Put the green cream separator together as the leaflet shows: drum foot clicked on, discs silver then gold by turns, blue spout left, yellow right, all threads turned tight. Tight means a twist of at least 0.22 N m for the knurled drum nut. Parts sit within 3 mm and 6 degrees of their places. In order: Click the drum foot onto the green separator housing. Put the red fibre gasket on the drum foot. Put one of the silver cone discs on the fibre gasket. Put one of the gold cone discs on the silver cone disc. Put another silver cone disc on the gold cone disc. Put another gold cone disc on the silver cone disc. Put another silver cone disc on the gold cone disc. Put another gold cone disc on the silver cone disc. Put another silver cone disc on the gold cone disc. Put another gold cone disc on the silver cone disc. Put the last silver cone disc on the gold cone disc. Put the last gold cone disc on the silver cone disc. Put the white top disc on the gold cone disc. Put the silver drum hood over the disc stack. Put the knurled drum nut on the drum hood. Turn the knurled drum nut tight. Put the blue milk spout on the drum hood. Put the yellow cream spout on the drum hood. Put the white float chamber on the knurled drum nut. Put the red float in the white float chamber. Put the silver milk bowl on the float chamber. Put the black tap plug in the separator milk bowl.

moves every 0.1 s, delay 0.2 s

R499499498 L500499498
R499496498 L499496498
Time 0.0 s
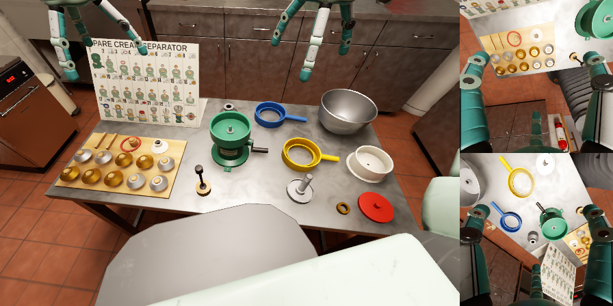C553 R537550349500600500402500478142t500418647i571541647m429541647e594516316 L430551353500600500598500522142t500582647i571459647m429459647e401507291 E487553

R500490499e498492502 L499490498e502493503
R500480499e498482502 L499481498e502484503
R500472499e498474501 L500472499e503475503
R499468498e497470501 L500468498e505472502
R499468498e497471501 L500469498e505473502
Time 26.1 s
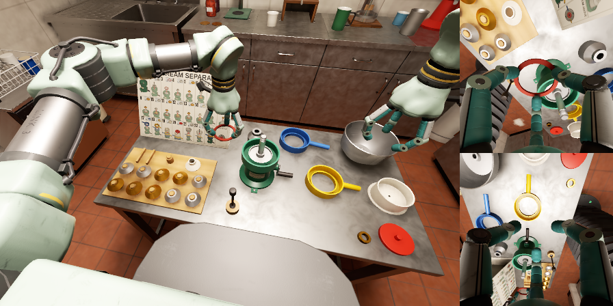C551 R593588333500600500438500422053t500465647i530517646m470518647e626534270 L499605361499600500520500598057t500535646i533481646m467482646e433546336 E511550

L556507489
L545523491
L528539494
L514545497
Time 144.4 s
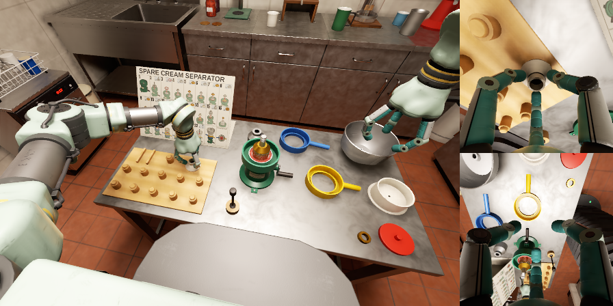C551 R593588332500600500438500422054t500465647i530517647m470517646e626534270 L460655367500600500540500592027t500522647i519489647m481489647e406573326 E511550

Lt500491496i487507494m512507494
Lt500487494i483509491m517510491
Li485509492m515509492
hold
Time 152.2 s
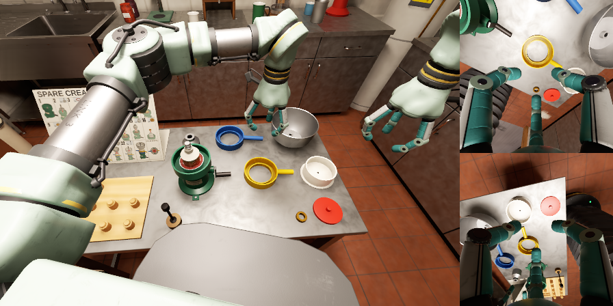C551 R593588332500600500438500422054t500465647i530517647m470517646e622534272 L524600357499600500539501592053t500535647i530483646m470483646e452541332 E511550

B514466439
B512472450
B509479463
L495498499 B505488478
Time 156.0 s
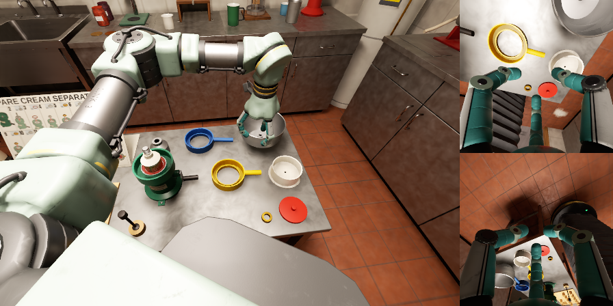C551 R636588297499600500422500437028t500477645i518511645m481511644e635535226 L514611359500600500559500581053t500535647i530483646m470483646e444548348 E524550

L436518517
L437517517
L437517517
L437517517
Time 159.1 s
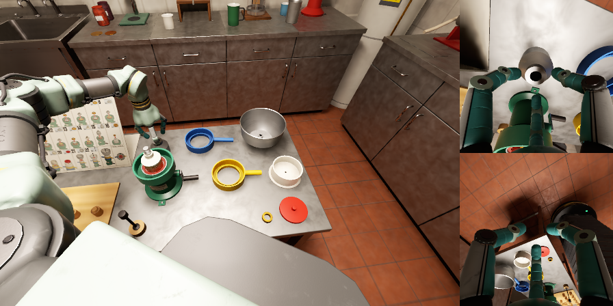C551 R636588297500600500422500437037t500473647i523513646m477513646e635535226 L423642387500600500559500581053t500535647i530483646m470483646e391561328 E524550

L500511499
L500506499
hold
hold
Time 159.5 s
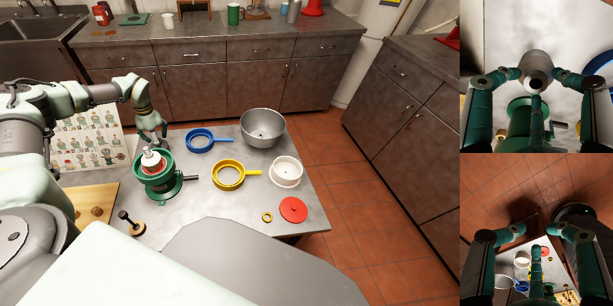C551 R636588297500600500422500437037t500473647i523513646m477513646e635535226 L423647387500600500559500581053t500535647i530483646m470483646e392563328 E524550

hold
L500498499t500496500i497502500m503502500
Lt500488500i491506500m510506500
Lt500488500i491506500m510506500
Lt500499500i499501500m501501500
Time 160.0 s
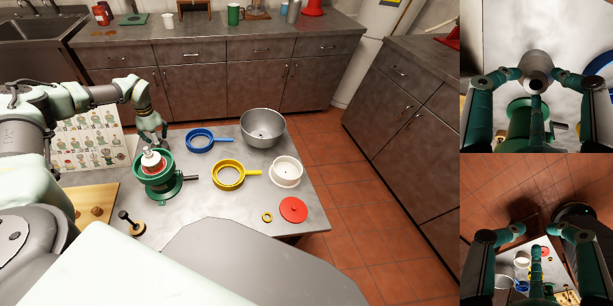C551 R636588297500600500422500437037t500473647i523513646m477513646e635535226 L423647387500600500559500581045t500530647i527485646m473485647e392563328 E524550

Lt500494497i492504497m508504497
Lt500486493i482510491m517510491
Lt500484493i481511490m519511490
Lt500487495i483510492m517509492
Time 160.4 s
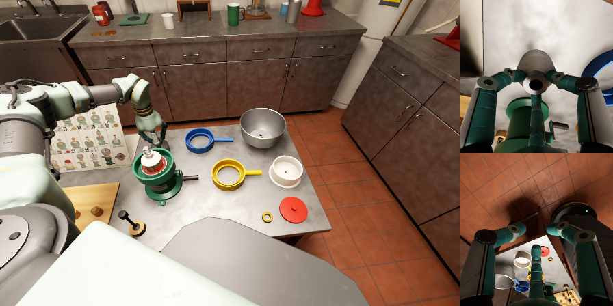C551 R636588297500600500422500437037t500473647i523513646m477513646e635535226 L423647387500600500559500581033t500524646i522487646m479488646e392563328 E524550

Lt500487495i483511492
Lt500486494m517509491
Li482511491m518510491
Lt500485494
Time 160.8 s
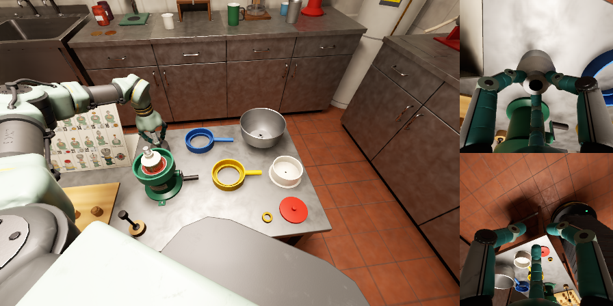C551 R636588297500600500422500437037t500473647i523513646m477513646e635535226 L423647387500600500559500581033t500524646i522487646m479488645e392563328 E524550

L500496499i481512490
L500489499t500484493m519511490
L500478498i480512489
L500462497i479513489m520511490
L501447496t500483493
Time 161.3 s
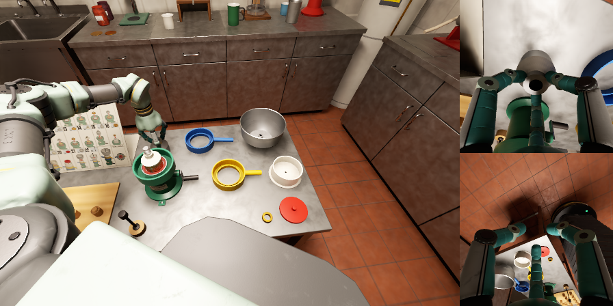C551 R636588297500600500422500437037t500473647i523513646m477513646e635535226 L423645387500600500559500581032t500524646i522487645m479488645e392562328 E524550

L502436492t500481491i476514486m523513487
L504432486i476515486
L505432479
L507434472
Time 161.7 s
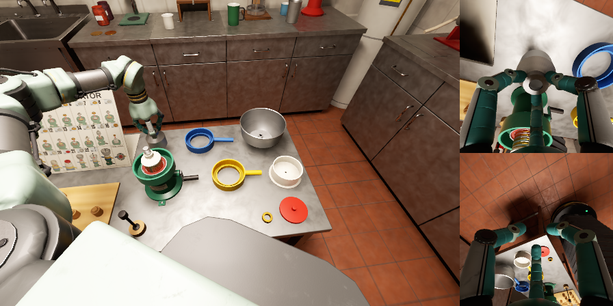C551 R636588297500600500422500437037t500473647i523513646m477513646e635535226 L423627386500600501559500581032t500524646i522487645m479488645e387554325 E524550

L509437466
L511440460
L513446454
L514454448
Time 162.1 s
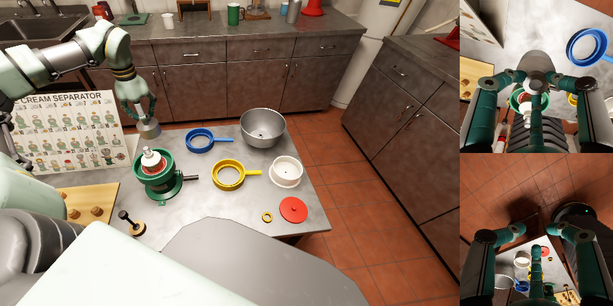C551 R636588297500600500422500437037t500473647i523513646m477513646e635535226 L426601374500600501559499581032t500524646i522487645m480488645e382547319 E524550

L515469444
L515484443
L513499453
R500499499 L509507466
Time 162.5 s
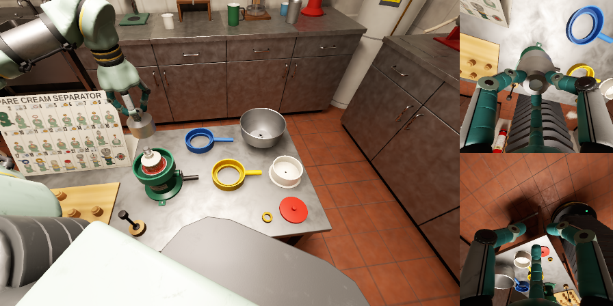C551 R636588297500600500422500437037t500473647i523513646m477513646e635535226 L431589358500600501559499581032t500524646i522487645m480488645e377546313 E524550

L505508482
L502504492
hold
hold
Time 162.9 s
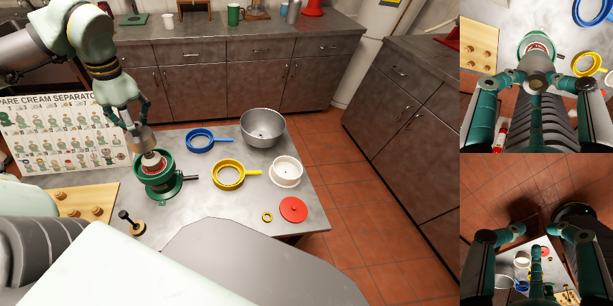C551 R636588297500600500422500437037t500473647i523513646m477513646e635535227 L434591347500600501559500581032t500524646i522487645m480488645e375547311 E524550

hold
L500505499
L501514499
L501525498
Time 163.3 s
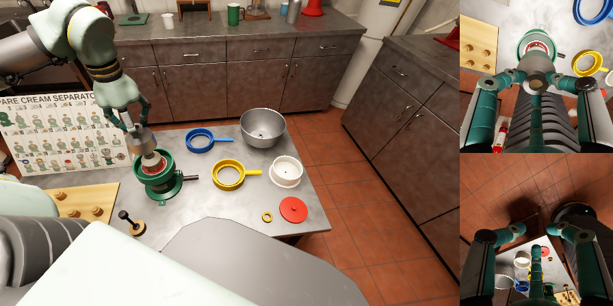C551 R636588297500600500422500437037t500473647i523513646m477513646e635535227 L434592347500600500559500581032t500524646i522487645m480488645e375547311 E524550

L500533498
L500538498
L500539499
L500533499
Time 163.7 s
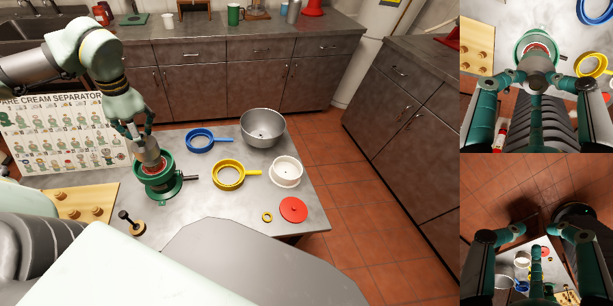C551 R636588297500600500422500437037t500473647i523513646m477513646e635535227 L434605347500600500559500581032t500524646i522487645m480488645e374550310 E524550

L500526499
L500517498
L500511499
L500505499
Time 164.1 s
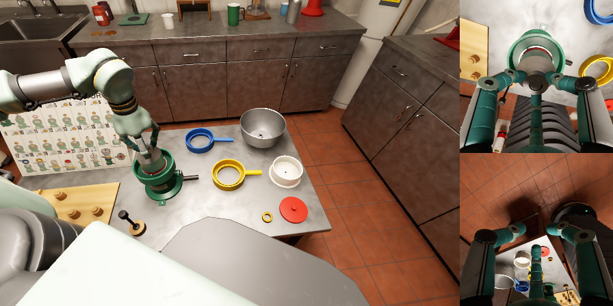C551 R636588297500600500422500437037t500473647i523513646m477513646e635535227 L434614347500600500559500581032t500524646i522487645m480488645e374553310 E524550

hold
hold
L500499499500499500500t500486494i482512491m517510492
L499499499500497500500t500495498i493504497m506503497
L499499499500496500500t500501500i501500500m499500500
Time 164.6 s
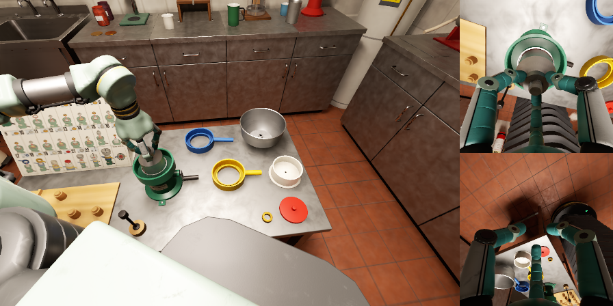C551 R636588297500600500422500437037t500473647i523513646m477513646e635535227 L434616347500600500559500581032t500524645i522487645m480488645e374553310 E524550

L499497499t500502500i502499500m498499500
L500489499500498500500t500503500i502498500m498499500
L501480498t500504500i503498500m497498500
L508472496500499500500t500507500i506497500m494496500e505490506
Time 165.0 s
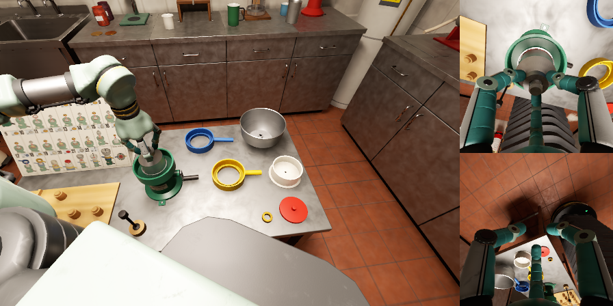C551 R636588297500600500422500437037t500473647i523513646m477513646e635536227 L434615347500600500556500583037t500526646i524486646m477487646e374553310 E524550

L518471492500498500500i505497501m494497501e511487513
L534479487500497500500t500504501
L547491483500495500500t500502501m497499501
L556504479499495500500
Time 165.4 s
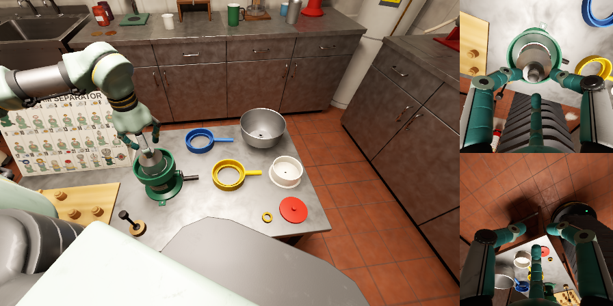C551 R636588297500600500422500437037t500473647i523513646m477513646e635536227 L438607345500600500554500584050t500533646i529483646m472484646e377550313 E524550

L559512478499494500500t500501500m499499500
L559519478500494499500
L559522478500494499500
L557525478500494499500
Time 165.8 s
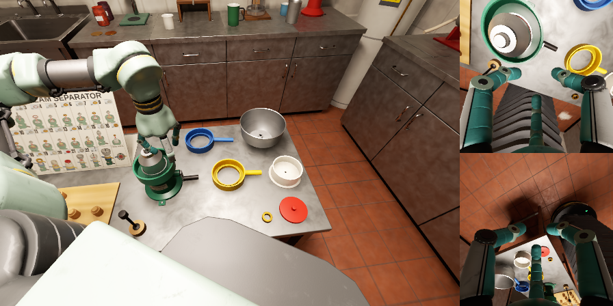C551 R636588297500600500422500437037t500473647i523513646m477513646e635535227 L457608338499600500548501588053t500535647i530483647m470483647e391548328 E524550

L557527478500495499500e560515536
L555529479500495499500
L555530480500495499500
L554531480500494499500
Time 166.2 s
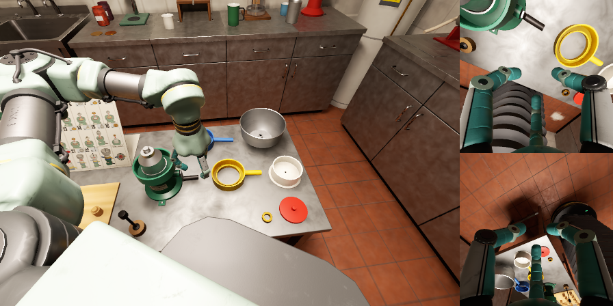C551 R636588297500600500422500437037t500473647i523513646m477513646e635535226 L478618330500600500542500591053t500535647i530483647m470483647e412554341 E524550

L554532480500494499500
L553533480500494499500
L552534480500495500500
L550535481500495500500
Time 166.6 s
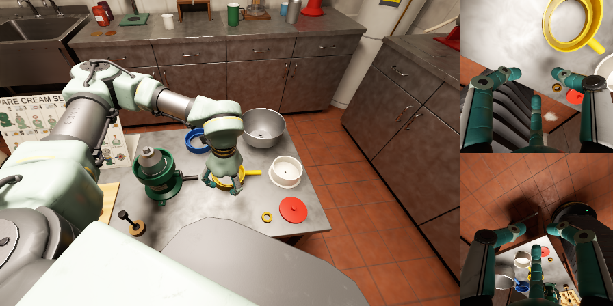C551 R636588297500600500422500437037t500473647i523513646m477513646e635536226 L498630323500600500536500593053t500535647i530483647m470482647e435564347 E524550

L549536481500495499500
L546537483500495499500
L541535484501496499500
L531529488501497499500
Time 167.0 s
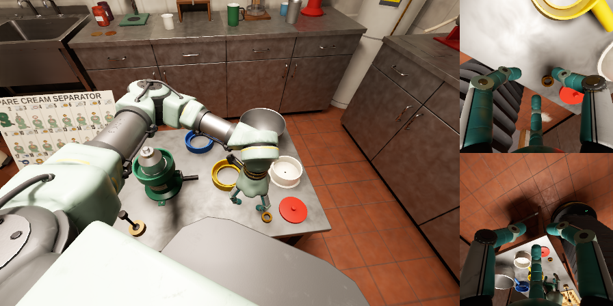C551 R636588297500600500422500437037t500473647i523513646m477513646e635536226 L517643316500600499530501596053t500535647i530483647m470482647e456576345 E524550

L521521491
L510511496
L503504498
hold
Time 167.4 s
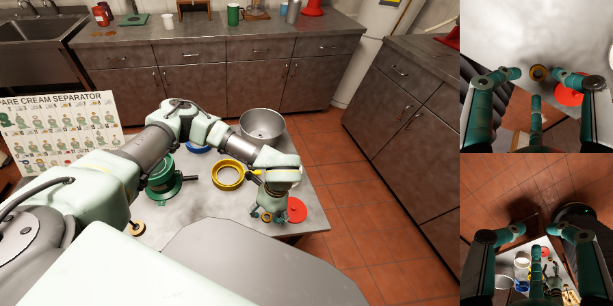C551 R636588297500600500422500437037t500473647i523513646m477513646e634536226 L528653312500600500526500597053t500535647i530483647m470482647e465583341 E524550

hold
hold
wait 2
L498499500
hold
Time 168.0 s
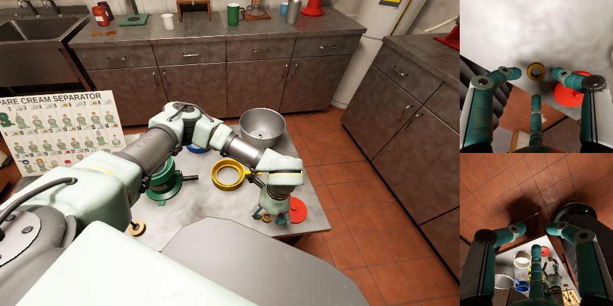C551 R636588297500600500422500437037t500473647i523513646m477513646e635536226 L528654312500600500526500596053t500535647i530483647m470482647e465583341 E524550

L498499500
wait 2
L498507500t500498499i497502499m503502499
L498515501t500493499i492505498m508505498
L497520501t500498499i497502499m503502499
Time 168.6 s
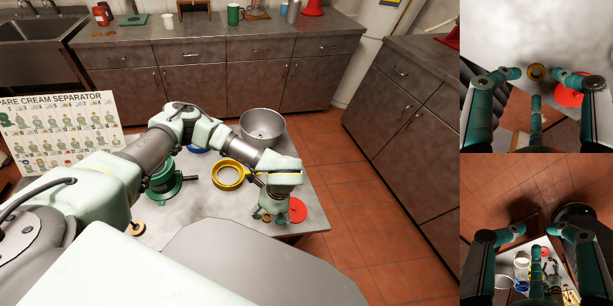C551 R636588297500600500422500437037t500473647i523513646m477513646e635536226 L528654312500600500526500596053t500535647i530483647m470483647e465584341 E524550

L498517500t500494499i493504498m507504498
L499510500t500502501i504498501m497498501
L499504499
Lm495497502
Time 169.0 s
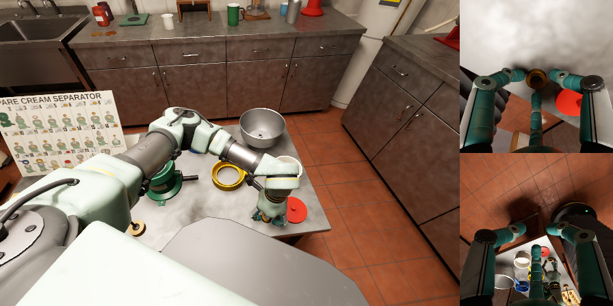C551 R636588297500600500422500437037t500473647i523513646m477513646e635536226 L528661313500600500526500596039t500529645i523487645m476486645e465588340 E524550

hold
Lt500501500
Lt500496500i497502500m504502500
Lt500488500i490505500m511506500
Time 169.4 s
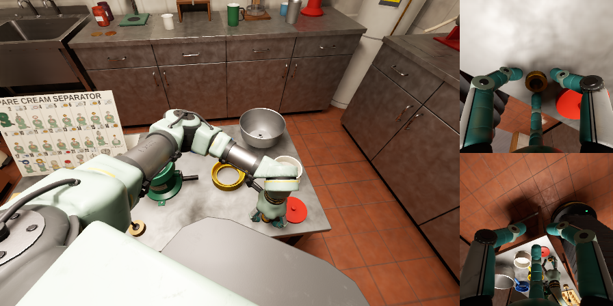C551 R636588297500600500422500437037t500473647i523513646m477513646e635536226 L528661312500600500526500596049t500533647i528484646m472484647e464588340 E524550

Lt500488500i490505500
Lt500497499i497502499m504502499
Lt500492496i489506495m511507494
Lt500484492i480512489m521513488
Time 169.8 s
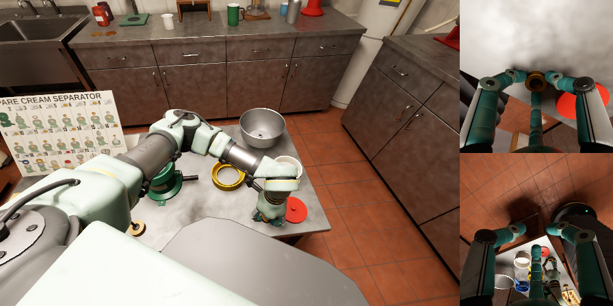C551 R636588297500600500422500437037t500473647i523513646m477513646e635536226 L528661312500600500526500596033t500524647i521487647m479487647e464588340 E524550

Lt500479490i475514486m525515485
hold
hold
hold
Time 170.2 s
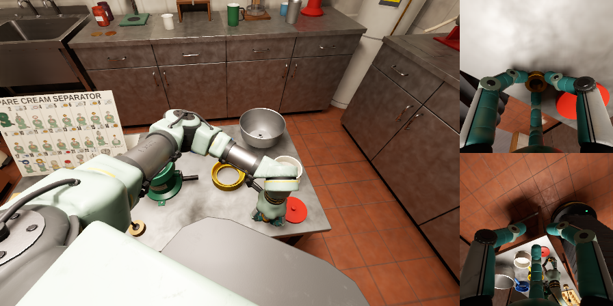C551 R636588297500600500422500437037t500473647i523513646m477513646e635536226 L528662312500600500526500596029t500522646i520489645m481488646e464588340 E524550

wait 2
L499497500
L498489500500499500500
L496479501500497500500
L486465504500491500500
L475456508500483500500
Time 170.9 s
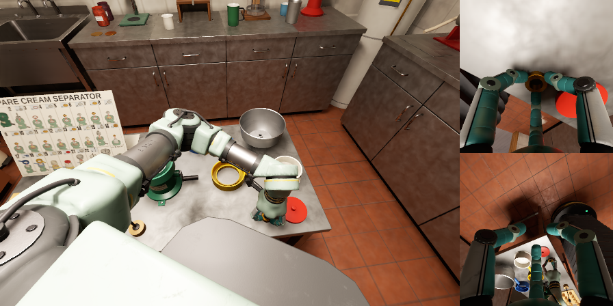C551 R636588297500600500422500437037t500473647i523513646m477513646e634536226 L527657313500600500524500597029t500522646i520489645m481488646e464586340 E524550

L462451512500475500500m523515486
L454451515500469500500
L448454517499464500500
L445456518499462500500
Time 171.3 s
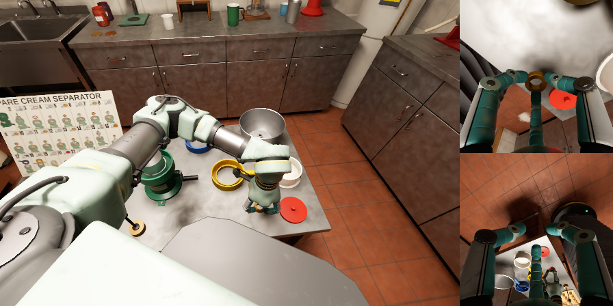C551 R636588297500600500422500437037t500473647i523513646m477513646e634536226 L516642317500600500498500600029t500522646i520489645m481489646e452578345 E524550

L442460519499461501500
L442461520500460501500
L441463520500459501500
L440465519500458500500
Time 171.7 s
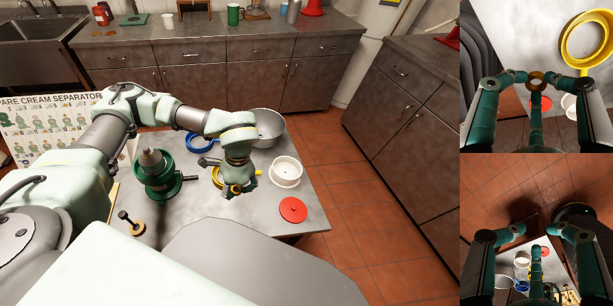C551 R636588297500600500422500437037t500473647i523513646m477513646e635536226 L496628324500600500451500587029t500522646i520489645m481489646e429571344 E524550

L438467519500458500500
L438469520500457501500
L437471521500457501500
L437473521500456501500m522516486
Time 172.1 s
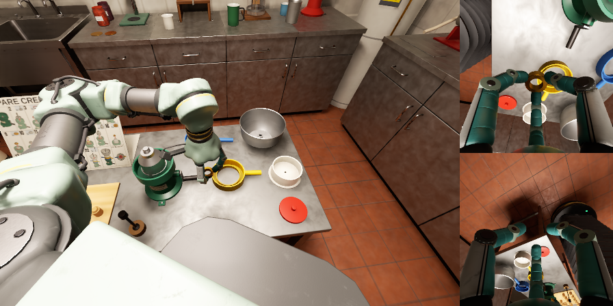C551 R636588297500600500422500437037t500473647i523513646m477513646e635536226 L475616332501600500414500550029t500522646i520489645m481489646e405565337 E524550

L437476521500456500500
L438479521500456500500
L439485520500458500500
L443491518500461501500
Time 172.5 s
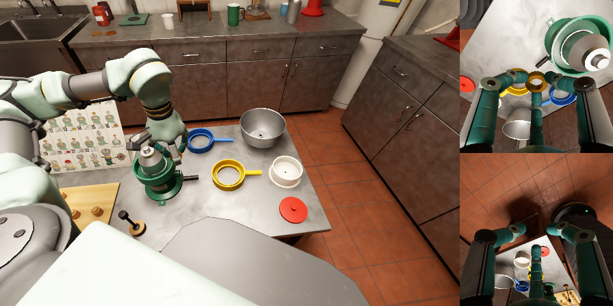C551 R636588297500600500422500437037t500473647i523513646m477513646e635536226 L452607340501600500400501497029t500522646i519489645m480489646e385559323 E524550

L454498514500469501500
L468502510500477501500
L483503505500487500500
L493501502
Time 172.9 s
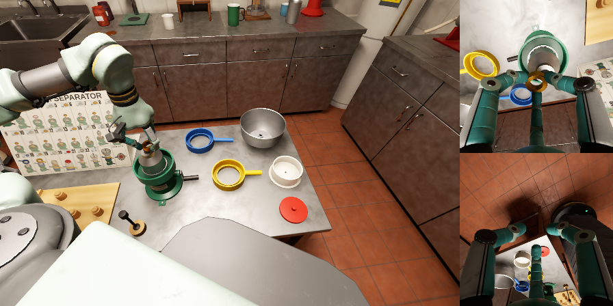C551 R636588297500600500422500437037t500473647i523513646m477513646e635536227 L435606346500600500410500457029t500522646i519489645m480489646e375556311 E524550

hold
hold
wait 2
L501499498
hold
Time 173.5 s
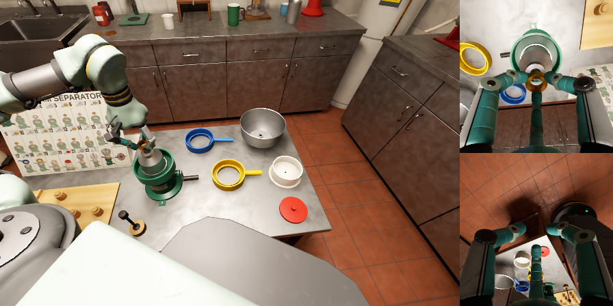C551 R636588297500600500422500437037t500473647i523513646m477513646e635536227 L433606347500600500412500453029t500522646i519489645m480489646e374556310 E524550

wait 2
L500499498
L500501498
L500504498
L500505498
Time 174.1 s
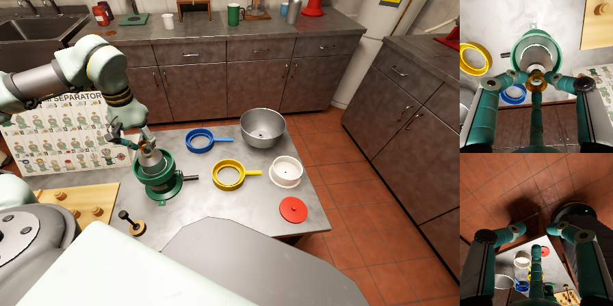C551 R636588297500600500422500437037t500473647i523513646m477513646e635536227 L434606346500600500412500453029t500522646i519489645m480489646e374556310 E524550

L500505498
L500505498
L500506498
L500506499
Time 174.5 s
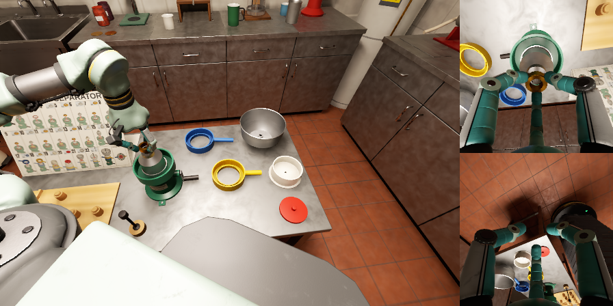C551 R636588297500600500422500437037t500473647i523513646m477513646e635536227 L434609346500600500412500453029t500522646i519489645m480489646e374557310 E524550

L500499499i478514486m524514486
L500496498
hold
hold
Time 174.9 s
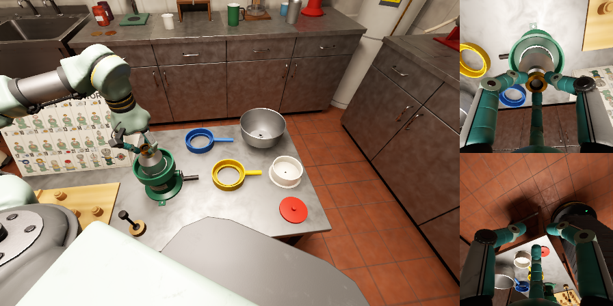C551 R636588297500600500422500437037t500473647i523513646m477513646e635536226 L434610346500600500412500453029t500522646i519488645m480489646e374557310 E524550

hold
hold
hold
L500499498500508500500
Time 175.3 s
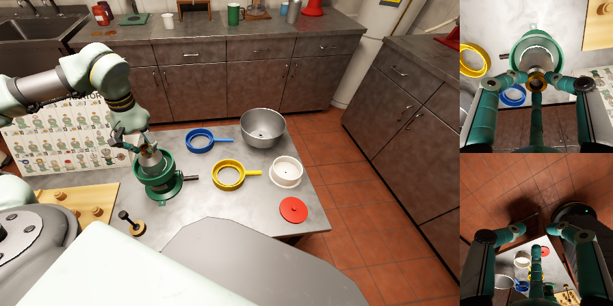C551 R636588297500600500422500437037t500473647i523513646m477513646e635536226 L434609346500600500412500453029t500522646i519489645m480489646e374557310 E524550

L500500498500519500500
L500501498500533500500
L501501498500543500500
L501501498500549500500
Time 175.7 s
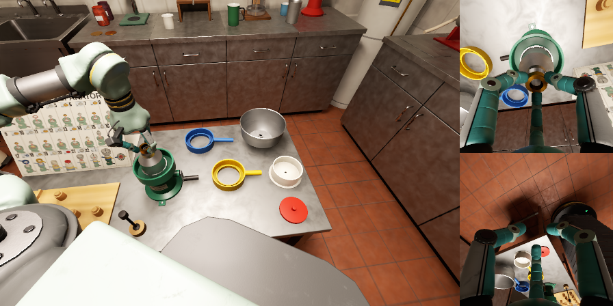C551 R636588297500600500422500437037t500473647i523513646m477513646e635536226 L434610346500600500404500471029t500522646i519489645m480489646e374557309 E524550

L500501498500552500500
L500501498500553500500
L500501498500553500500
L501501497500553500500
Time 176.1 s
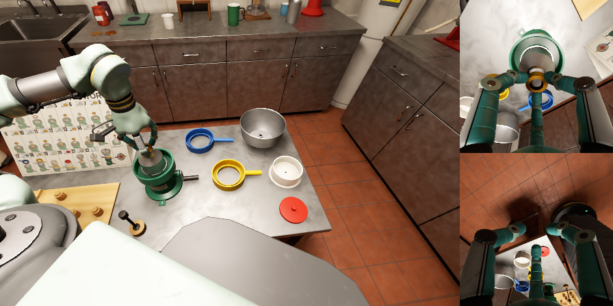C551 R636588297500600500422500437037t500473647i523513646m477513646e635536226 L434610346500600500403500524029t500522646i519489645m480489646e374557309 E524550

L501501498500553500500i479515487
L501500498500553500500
L500500498500552500500
L500500497500552500500
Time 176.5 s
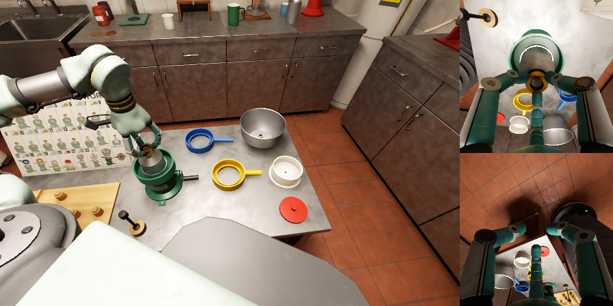C551 R636588297500600500422500437037t500473647i523513646m477513646e635536227 L434610347500600500438500578028t500523646i519489645m480490646e374556310 E524550

L500500497500553500500
L500501497500553500500
L500500498500553500500
L500500498500553501500
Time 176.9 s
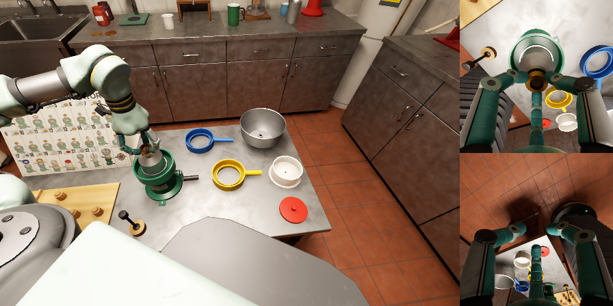C551 R636588297500600500422500437037t500473647i523513646m477513646e635536227 L434610346500600500498500600028t500523646i520490645m480490646e373556309 E524550

L500500498500553501500
L501500498499552500500
L500501498499552500500
L500501497500552500500
